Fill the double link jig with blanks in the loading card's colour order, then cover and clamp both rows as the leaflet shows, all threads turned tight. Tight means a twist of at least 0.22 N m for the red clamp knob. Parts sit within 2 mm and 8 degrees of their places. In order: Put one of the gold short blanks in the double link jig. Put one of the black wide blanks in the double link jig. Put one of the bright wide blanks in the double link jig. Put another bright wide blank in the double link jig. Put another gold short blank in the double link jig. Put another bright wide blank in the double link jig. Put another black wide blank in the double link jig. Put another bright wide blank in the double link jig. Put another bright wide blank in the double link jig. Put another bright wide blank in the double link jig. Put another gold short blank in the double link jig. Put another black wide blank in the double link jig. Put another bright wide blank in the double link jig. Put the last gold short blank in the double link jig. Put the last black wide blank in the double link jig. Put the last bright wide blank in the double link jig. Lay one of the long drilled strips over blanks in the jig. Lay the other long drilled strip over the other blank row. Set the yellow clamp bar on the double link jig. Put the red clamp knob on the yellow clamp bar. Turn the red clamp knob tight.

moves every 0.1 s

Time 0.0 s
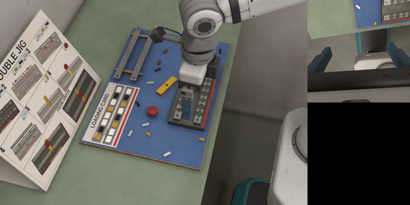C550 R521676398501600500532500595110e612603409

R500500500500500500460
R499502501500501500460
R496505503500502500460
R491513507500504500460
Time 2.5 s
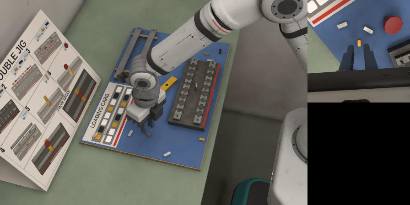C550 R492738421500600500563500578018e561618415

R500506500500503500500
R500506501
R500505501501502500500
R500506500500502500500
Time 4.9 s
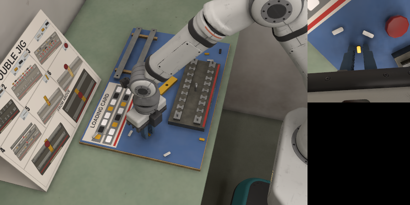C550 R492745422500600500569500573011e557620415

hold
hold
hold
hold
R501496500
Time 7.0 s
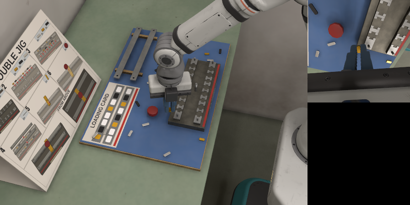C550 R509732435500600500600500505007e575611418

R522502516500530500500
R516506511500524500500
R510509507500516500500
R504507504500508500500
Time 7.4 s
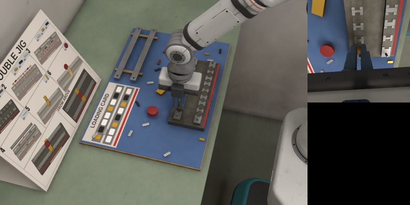C550 R515735439500600500597500475007e578610420

hold
R500500500
hold
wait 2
R500499499
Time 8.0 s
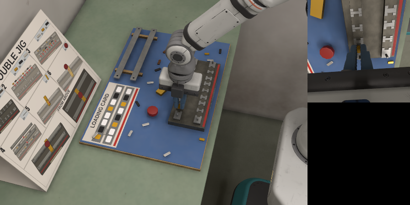C550 R515735439500600500597500474007e578610420

R500499498501501500500
R500503498
R500509499
R500510500
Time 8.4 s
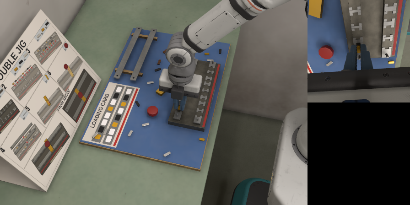C550 R515736438500600501596500473007e577610420

R500507500
R500503500
R500502500
hold
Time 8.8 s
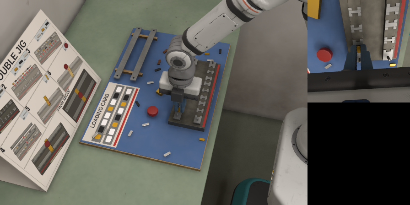C550 R515738439500600500596500473007e576611421

hold
R500501500500500500511
hold
hold
hold
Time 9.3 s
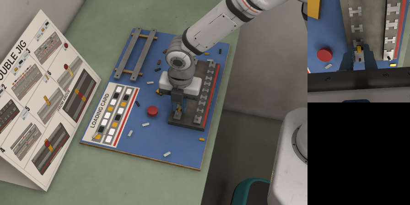C550 R515738439500600500596500473017e576611421

R501500500
R501497500
R499493500500499500500
R495491502500495500500
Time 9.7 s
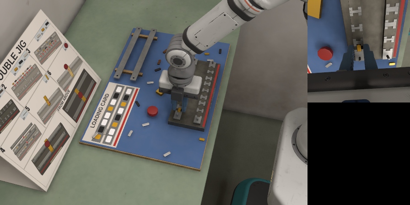C550 R515737439500600500597500474018e576611420

R488493504500490500500
R477496509500482500500
R466499513500475500500
R457501517500472500500
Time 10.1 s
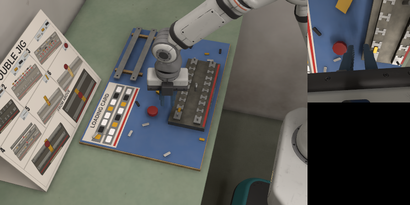C550 R504735443500600500600500502018e572613422

R453503518500471500500
R454504517500471500500
R460506515500472500500
R471506511501478500500
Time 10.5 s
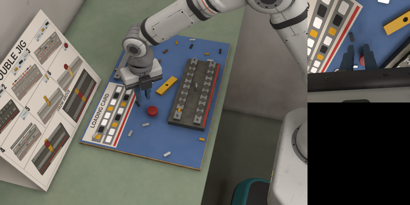C550 R486737449501600500591499541018e558621427

R483506507501485500500
R492503502500492501500
hold
hold
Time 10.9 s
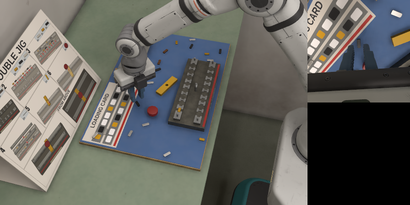C550 R483739450500600500586500550018e554624428

hold
hold
R500508500500502500500
R500515500500504500500
R500516500
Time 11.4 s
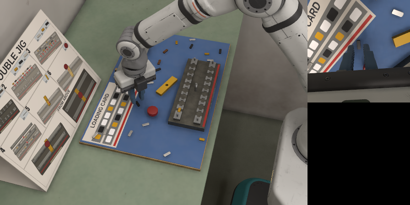C550 R483742450500600500588500548018e553625428

R500511500
R500506500
R500503500
hold
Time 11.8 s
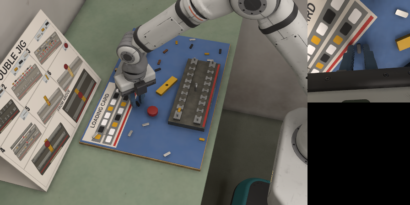C550 R483745450500600500588500547018e552627429

R501500500500500500482
hold
R500500500
hold
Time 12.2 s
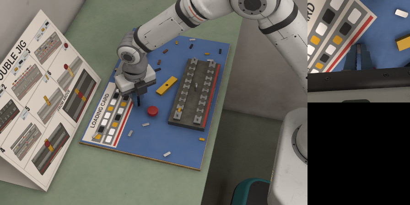C550 R483745450500600500588500547007e552627429

hold
R500497500
R500492500
R500485500
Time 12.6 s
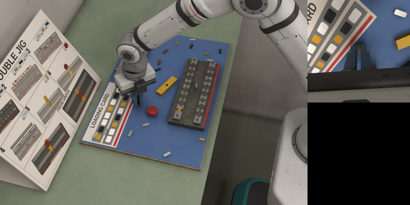C550 R483743450500600500588500547007e552626429

R501482500
R500487500
R500495500
hold
